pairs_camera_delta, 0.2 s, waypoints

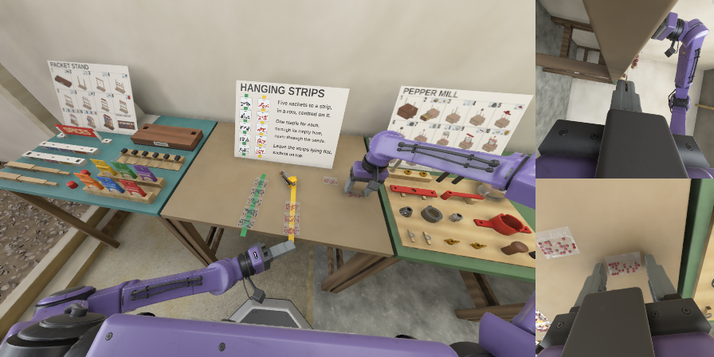R 325 42 649, 0 64 77, 99 13 -11, 59. L 67 205 539, 92 -29 24, 0 -65 -76, 2. Base. Camera 1306, 0 -64 -76

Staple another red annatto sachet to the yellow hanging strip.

R: position x=-2 y=+8 z=+7 rotation rx=+0.0 ry=+0.6 rz=+0.6 | L: position x=+0 y=+0 z=+0 rotation rx=-0.1 ry=+0.1 rz=-0.1 grip=-2 | base forward=+0 left=+0 turn_left=+0.0
